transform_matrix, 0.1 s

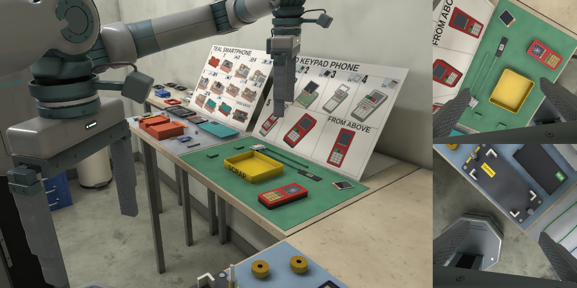R 461 -236 156, 0 0 -100, 0 -100 0, 128. L 596 311 191, 0 0 -100, 0 -100 0, 128. Base. Camera 739 -508 422, -35 86 -38, 93 36 -4
right matrix: 1.000 -0.001 0.001 0.461 -0.001 -1.000 0.000 -0.236 0.001 0.000 -1.000 0.156; gripper: 0.128
left matrix: 1.000 0.002 0.001 0.596 0.002 -1.000 -0.001 0.311 0.001 0.001 -1.000 0.191; gripper: 0.128
base: 0.000 0.000 0.000

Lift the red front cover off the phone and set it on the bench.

right matrix: 1.000 -0.002 -0.001 0.464 -0.002 -1.000 -0.001 -0.238 -0.001 0.001 -1.000 0.154
left matrix: 1.000 0.000 0.000 0.599 0.000 -1.000 -0.002 0.308 0.000 0.002 -1.000 0.189
base: -0.001 0.001 0.000
